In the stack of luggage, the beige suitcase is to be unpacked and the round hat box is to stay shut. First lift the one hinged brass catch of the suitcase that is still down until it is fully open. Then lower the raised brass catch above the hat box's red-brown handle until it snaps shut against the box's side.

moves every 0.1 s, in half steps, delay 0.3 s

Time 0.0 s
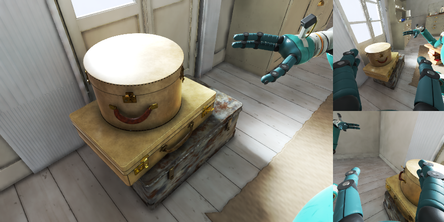C543 R552562364403507478478484596126t500425646i512574647m488574647e650614346 L456543256532507594592521467126t500575645i512426647m488426647e456605172

hold
Re514488497
Re535466492
Re547452490
Re547448487
Re542448488
Re538448490
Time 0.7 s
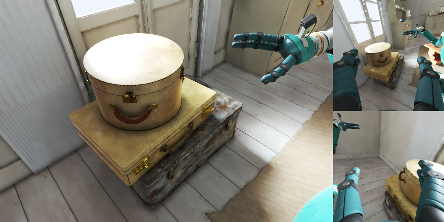C543 R552562364403508478477484596126t500425646i512574647m488574647e657608345 L456543256532507594592521467126t500575645i512426647m488426647e456605172

Re531450491
Rt500501500i500499500m500499500e530448490
R497504500t500510500i500490500m500490500
R492510500497498500500t500512500i500488500m500488500
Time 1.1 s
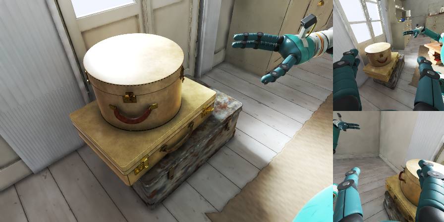C543 R552562364403507478477484596126t500425646i512574647m488574647e665596342 L456543256532507594592521467126t500575645i512426647m488426647e456605172

R480522500493498499500t500511499i500489499m500489499
R469534500490498496500t500508499i500490499m500490499
R455550498489496494500t500506500i500489500m500489500
R443562498484496496500t500506500i500488500m500488500
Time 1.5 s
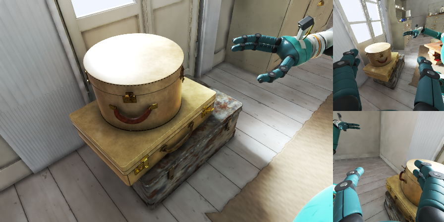C543 R550565364403507477477486596108t500437646i512562647m488562647e666593343 L456543256532507594592521467126t500575645i512426647m488426647e456605172

R436570497482498496500t500506500i500488500m500488500
R433578494482500493500t500507500i500488500m500488500
R433582491482502493500t500508500i500488500m500488500
R436584488482504493500t500509500i500488500m500488500e468504533
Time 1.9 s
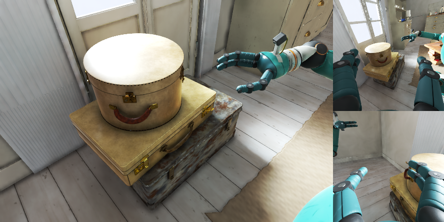C543 R538578363404508474474498597086t500445646i512548647m488548647e661593349 L456543256532507594592521467126t500575645i512426647m488426647e456605172

R439584485480506492500t500509500i500488500m500488500
R440586484480510489500t500509500i500488500m500488500
R445588482481512488500t500509500i500488500m500488500
R450590479481514485500t500511500i500488500m500488500
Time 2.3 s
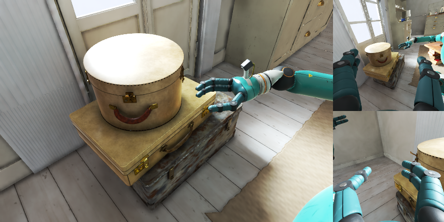C543 R526594361404509475476511596066t500453646i512536647m488536647e655594354 L456543256532507594592521467126t500575645i512426647m488426647e456605172

R457584478481514485500t500512500i500489500m500489500
R463576478484514485500t500512500i500495500m500495500
R469572478486516486500t500512500i500496500m500496500
R473568479487516485500t500512500
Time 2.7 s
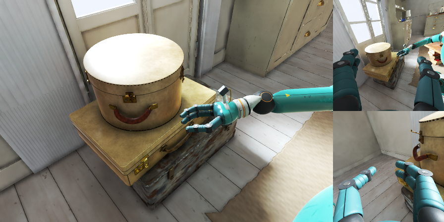C543 R513616357403516483488528595036t500467646i512520647m488520647e644596363 L456543256532507594592521467126t500575645i512426647m488426647e456605172

R476564479488514483500t500504499i500495499m500495499
R477564480488514480500t500513495i500487496m500487496
R473574476487516476500t500504499i500497499m500497499
R469580475488520472500t500511497i500494498m500494498
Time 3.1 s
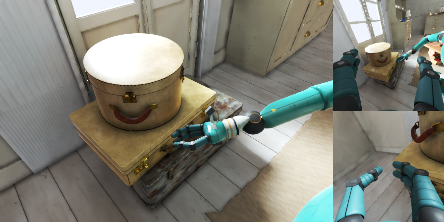C543 R507630354403524493503538593019t500480646i512516647m488516647e632592372 L456543256532507594592521467126t500575645i512426647m488426647e456605172

R467582476491520469500t500497502i500507502m500507502
R467580479493518468500t500496502i500506502m500506502e408518514
R466574481495516465500e395504513
R467568485498516465500e386492511
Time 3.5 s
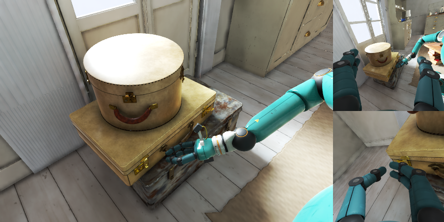C543 R500647350409542504523543587005t500488643i512510645m488510645e615595376 L456543256532507594592521467126t500575645i512426647m488426647e456605172

R472560486502514466500e387482507
R476554490505510469500e394478500
R480544492504508473500e405476494
R483536492505508477500e418480490
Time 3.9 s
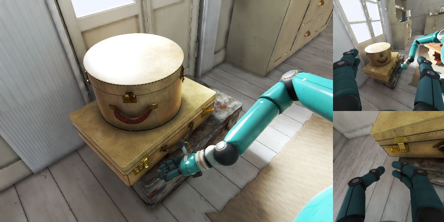C543 R494663347423562513544536582016t500483645i512516647m488516647e592594378 L456543256532507594592521467126t500575645i512426647m488426647e456605172

R486526495504506482500e435484489
R490520496503504486500e452488489
R493514499503502491500
R494506497503502494500
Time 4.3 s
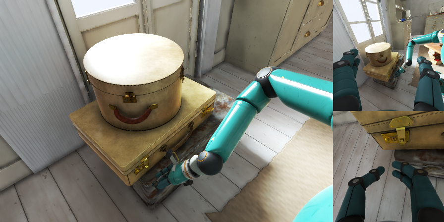C543 R490671345435574520554526580016t500483645i512516647m488516647e575590377 L456543256532507594592521467126t500575645i512426647m488426647e456605172

hold
hold
hold
R500500500
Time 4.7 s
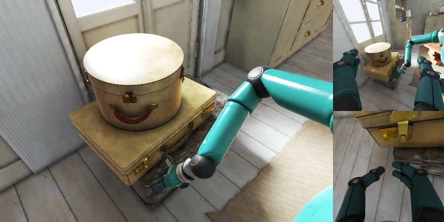C543 R489673345439576522556522580016t500483645i512516647m488516647e570590375 L456543256532507594592521467126t500575645i512426647m488426647e456605172

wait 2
R499504504
R497510509
R495516514
R490522521
R486524528e489496497
R482522533499500499500e480486497
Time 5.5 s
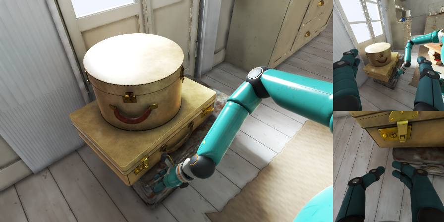C543 R489674346439576522556522580016t500483645i512516647m488516647e570590375 L456543256532507594592521467126t500575645i512426647m488426647e456605172

R479514530e482488496
R478508526e486492497
R479506521e480488495
R479504521e474482495
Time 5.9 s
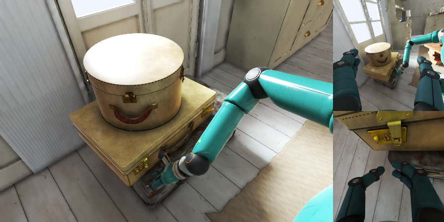C543 R485679353440577521556522580016t500483645i512516647m488516647e567589375 L456543256532507594592521467126t500575645i512426647m488426647e456605172

R482498519e482484496
R487496513e490490499
R494490506
R497486503
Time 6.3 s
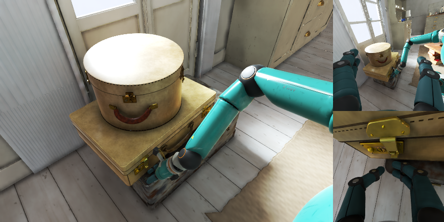C543 R481680358439577521556522580016t500483645i512516647m488516647e563586374 L456543256532507594592521467126t500575645i512426647m488426647e456605172

R497484503
R499486501
R503488497
R507490493
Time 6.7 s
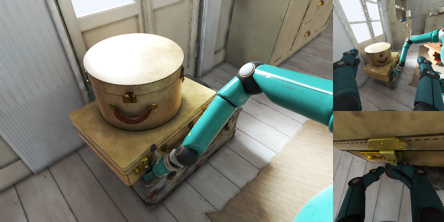C543 R480678359440577521556522580016t500483645i512515646m488516647e563584374 L456543256532507594592521467126t500575645i512426647m488426647e456605172

R511492489
R514492486i500496498
R517494483i500495498
R515494484i500494497
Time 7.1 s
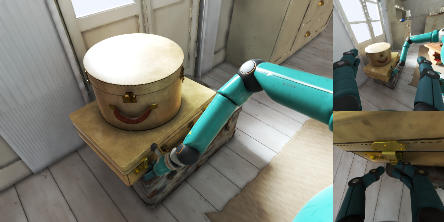C543 R481677358440577521556522580018t500483645i512520648m488516647e564583375 L456543256532507594592521467126t500575645i512426647m488426647e456605172

R517490486i500494498
R515486487i500494498
R511480489
R510478490
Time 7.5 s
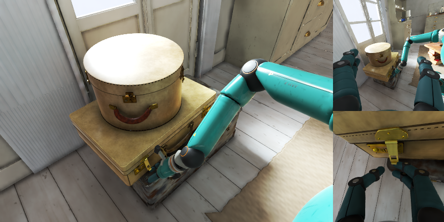C543 R484676355440577521556522580017t500483645i512518647m488516647e565583375 L456543256532507594592521467126t500575645i512426647m488426647e456605172

R507474493i500496499
R507474496
R504472499i500499500
R501472499
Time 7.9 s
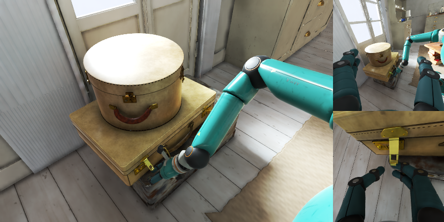C543 R487671352439577521556522580015t500483645i512514646m488516647e567580377 L456543256532507594592521467126t500575645i512426647m488426647e456605172

R499476501i500501500
R497478503
R496480504i500502501
R497486503
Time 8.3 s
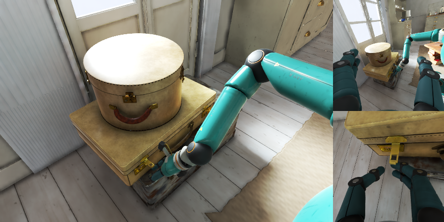C543 R487665351439577521556522580015t500483645i512513646m488516647e567575378 L456543256532507594592521467126t500575645i512426647m488426647e456605172

R499490501i500502501
hold
Ri500501500
Ri500501500
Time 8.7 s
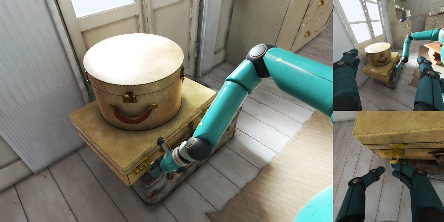C543 R486661352440577521556522580015t500483645i512515646m488516647e568573378 L456543256532507594592521467126t500575645i512426647m488426647e456605172

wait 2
R508500491
R518500484
R528498474
R531490469
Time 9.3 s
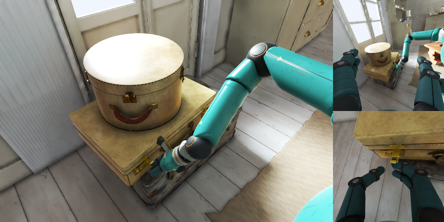C543 R487661351440577521556522580016t500483645i512516647m488516647e568573378 L456543256532507594592521467126t500575645i512426647m488426647e456605172

R524476473500502500500
R514464483497506500500
R496446496493512502500
R482432507490518502500
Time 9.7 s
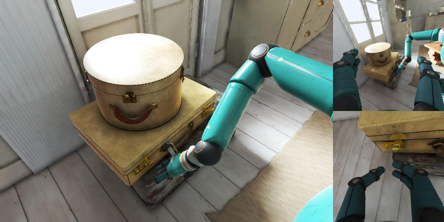C543 R492659346440577521556522580016t500483645i512516647m488516647e569574379 L456543256532507594592521467126t500575645i512426647m488426647e456605172

R469424517486524503500
R462422525483530503500
R458424529483532503500
R458428529483532503500
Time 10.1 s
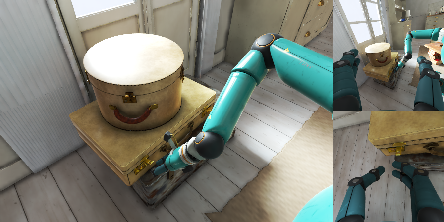C543 R490645346441577523566529569016t500483645i512516647m488516647e570565379 L456543256532507594592521467126t500575645i512426647m488426647e456605172

R458432529483530503500
R459434530482530504500
R458434532482532504500
R458432534483532503500
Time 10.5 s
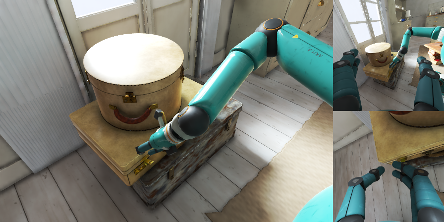C543 R481628353445579526579539547016t500483645i512516647m488516647e569556378 L456543256532507594592521467126t500575645i512426647m488426647e456605172

R458430534486530503500
R459430533486526503500
R465436530489520503500
R473444527492514503500
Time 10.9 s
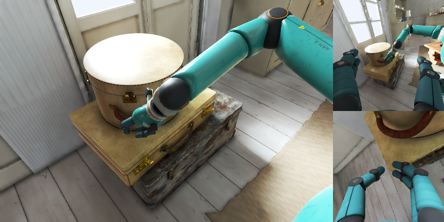C543 R472613360448581528586547522016t500483645i512516647m488516647e566549376 L456543256532507594592521467126t500575645i512426647m488426647e456605172

R483456520496510501500
R490464516e500478494
R493474510
R496484507
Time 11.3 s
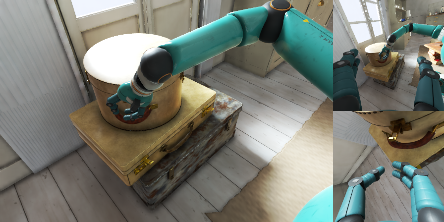C543 R466601366451582529587549508016t500483645i512516647m488516647e564545375 L456543256532507594592521467126t500575645i512426647m488426647e456605172

hold
R501498501
hold
hold
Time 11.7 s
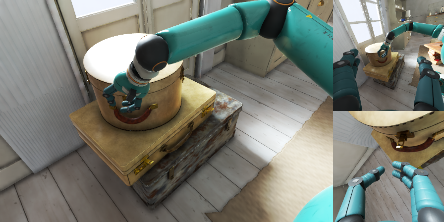C543 R465597367451582529587549508016t500483645i512516647m488516647e564543374 L456543256532507594592521467126t500575645i512426647m488426647e456605172

hold
R501494504
R502488510
R505478521
R507474530
